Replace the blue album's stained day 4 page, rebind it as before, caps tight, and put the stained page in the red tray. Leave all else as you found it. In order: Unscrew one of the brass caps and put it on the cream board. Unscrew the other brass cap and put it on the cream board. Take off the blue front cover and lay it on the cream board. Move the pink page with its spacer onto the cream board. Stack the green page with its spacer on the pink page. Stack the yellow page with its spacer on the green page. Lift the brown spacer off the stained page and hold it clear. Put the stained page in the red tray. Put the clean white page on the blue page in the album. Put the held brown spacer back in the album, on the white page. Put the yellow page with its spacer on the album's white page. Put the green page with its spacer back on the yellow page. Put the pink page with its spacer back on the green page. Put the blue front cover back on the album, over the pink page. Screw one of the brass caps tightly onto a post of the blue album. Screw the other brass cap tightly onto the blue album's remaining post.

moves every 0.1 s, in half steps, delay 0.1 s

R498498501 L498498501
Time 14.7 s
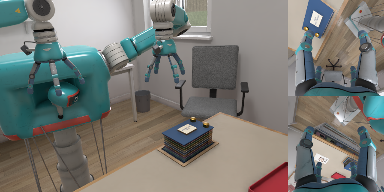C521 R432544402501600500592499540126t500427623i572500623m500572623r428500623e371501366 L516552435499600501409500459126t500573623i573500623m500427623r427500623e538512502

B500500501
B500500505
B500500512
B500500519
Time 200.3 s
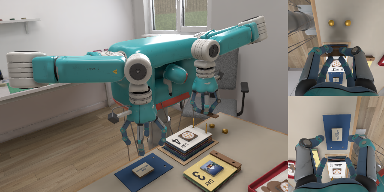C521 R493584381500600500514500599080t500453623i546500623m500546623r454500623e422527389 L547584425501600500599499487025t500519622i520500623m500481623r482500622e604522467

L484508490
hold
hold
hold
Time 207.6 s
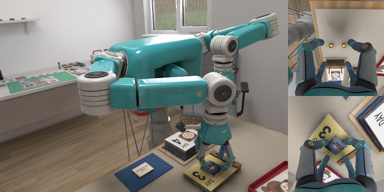C521 R540599373500600501580500560055t500466623i535500623m500534623r466500623e469542375 L568584439500600500599500488079t500546624i546500623m500453623r453500623e625521482

R498516501
R501506502
R501500502
Rr499500501
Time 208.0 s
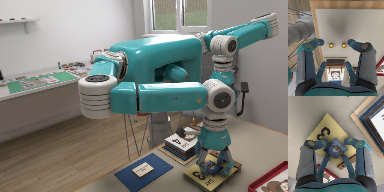C521 R540602373500600500580500560055t500466623i535500623m500534623r466500623e469544375 L568584439500600500599500488079t500546624i546500623m500453623r453500623e625521482

Rm500501501
Rt500504500i495500500m500497501r503500501
R498496501498502501500t500512500i487500500m500489501r512500500
R498494501t500512500m500488500r512500500
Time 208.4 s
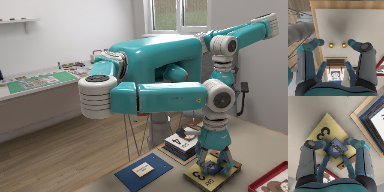C521 R541602373500600500580500560048t500470623i531500624m500531623r469500624e469544375 L568584439500600500599500488079t500546624i546500623m500453623r453500623e625521482

R498494501500500500500t500506500i489500500m500488500r512500500
Rt500502498i495500497m500496498r504500498
Rt500505497i492500496m500493496r508500496
Rm500494496r507500496
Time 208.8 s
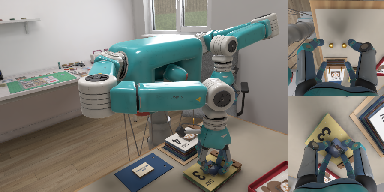C521 R540601373500600500580500560042t500472624i527500624m500527624r472500624e469544375 L568584439500600500599500488079t500546624i546500623m500453623r453500623e625521482

hold
hold
hold
hold
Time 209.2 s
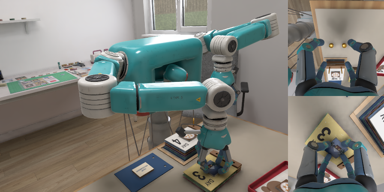C521 R540601373500600500580500560038t500475622i526500623m500526622r474500623e469544375 L568584439500600500599500488079t500546624i546500623m500453623r453500623e625521482

R498492501t500504499i492500498m500494499r507500498
R498482501t500504499i491500497m500492498r508500497
R499474503i490500496m500491497r510500496
R499474503t500505498r510500497
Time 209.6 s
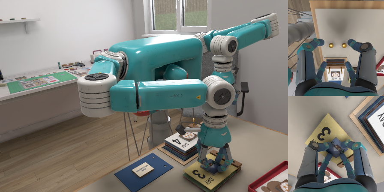C521 R540599373500600500580500560034t500477622i525500623m500524622r475500622e469543375 L568584439500600500599500488079t500546624i546500623m500453623r453500623e625521482

R500482500
hold
hold
hold
R495490509
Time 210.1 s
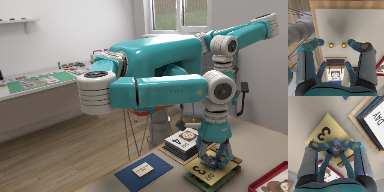C521 R541597373500600500580500560034t500477622i525500623m500524622r475500623e469542375 L568584439500600500599500488079t500546624i546500623m500453623r453500623e625521482

R493482517
R487470533
R482460551
R478460566
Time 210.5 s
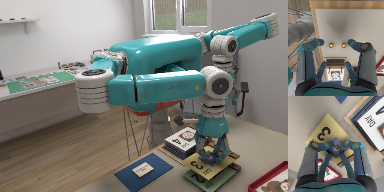C521 R539593377500600500580500560034t500477622i525500623m500524622r475500623e468540375 L568584439500600500599500488079t500546624i546500623m500453623r453500623e625521482

R473464577498498501500e490474503
R471468583e492476502
R471472583e496482502
R472480576500500500500e501488502
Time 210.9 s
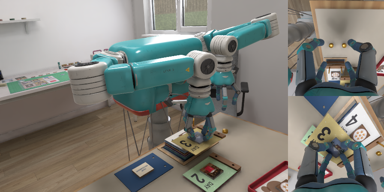C521 R533585395499600499579501561034t500477622i525500623m500524622r475500623e465534375 L568584439500600500599500488079t500546624i546500623m500453623r453500623e625521482

R476486565e503490501
R484496545e505492502
R491502528e507500501
R495504513
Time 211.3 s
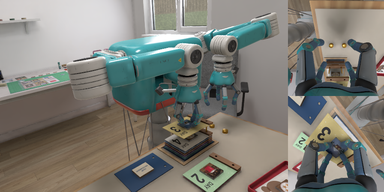C521 R529584407499600499579501561034t500477622i525500623m500524622r475500623e466532376 L568584439500600500599500488079t500546624i546500623m500453623r453500623e625521482

hold
hold
hold
R509500509
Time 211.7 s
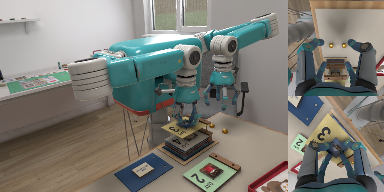C521 R529584408499600499579501561034t500477622i525500623m500524622r475500623e466533376 L568584439500600500599500488079t500546624i546500623m500453623r453500623e625521482

R516504515499498498500
R511506510
R504508503
R498506501
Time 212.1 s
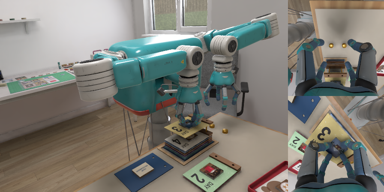C521 R531586410500600499579501561034t500477622i525500623m500524622r475500623e469534376 L568584439500600500599500488079t500546624i546500623m500453623r453500623e625521482

R499504503
hold
R501500502
hold
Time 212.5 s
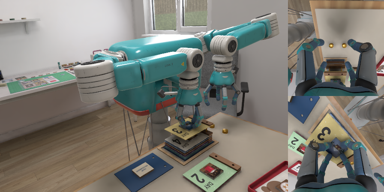C521 R531587410500600499579501561034t500477622i525500623m500524622r475500623e469535375 L568584439500600500599500488079t500546624i546500623m500453623r453500623e625521482

R500498500
R497498499
hold
R496498502
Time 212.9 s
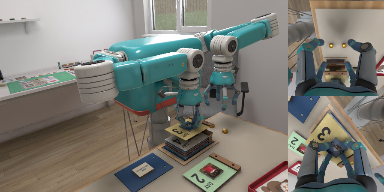C521 R531587410500600499579501561034t500477622i525500623m500524622r475500623e469535375 L568584439500600500599500488079t500546624i546500623m500453623r453500623e625521482

hold
R499498503
R500498504
R499500503
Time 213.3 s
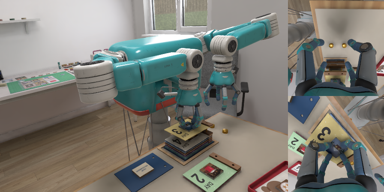C521 R531588410500600499579501561034t500477622i525500623m500524622r475500623e469535375 L568584439500600500599500488079t500546624i546500623m500453623r453500623e625521482

R500500500
R500502500
R498504501
R498504501
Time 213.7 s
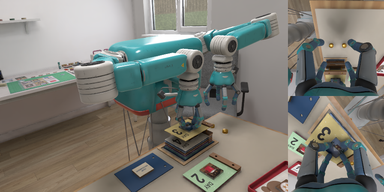C521 R531588410500600499579501561034t500477622i525500623m500524622r475500623e469535375 L568584439500600500599500488079t500546624i546500623m500453623r453500623e625521482

R499502503
R499502503
hold
hold
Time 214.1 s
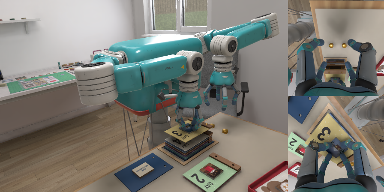C521 R531590410500600499579501561034t500477622i525500623m500524622r475500623e469536375 L568584439500600500599500488079t500546624i546500623m500453623r453500623e625521482

hold
R500510500
R500522500
R498520501
